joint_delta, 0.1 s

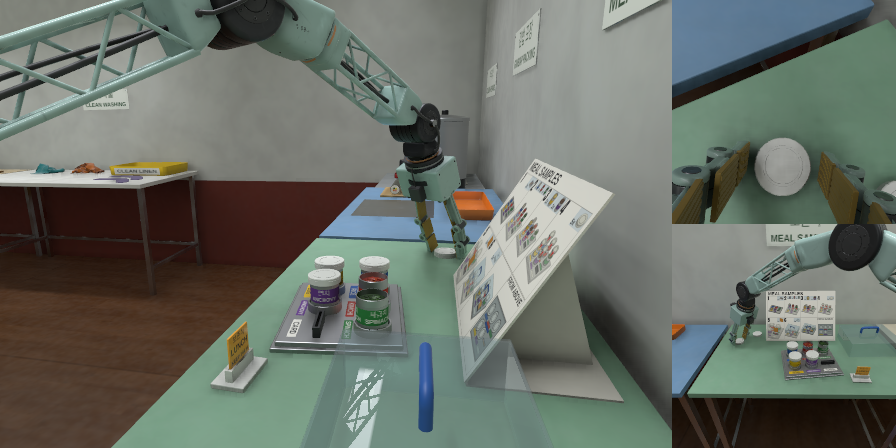R joints -25 61 57 0 38 0, 1087 484 879, 37 17 -91, 42 -91 0, 76. Torso joints 65. Base. Camera 493 -476 1205, 29 93 -23, 95 -30 -2

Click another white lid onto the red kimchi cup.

R500500500500500500460 B500500500
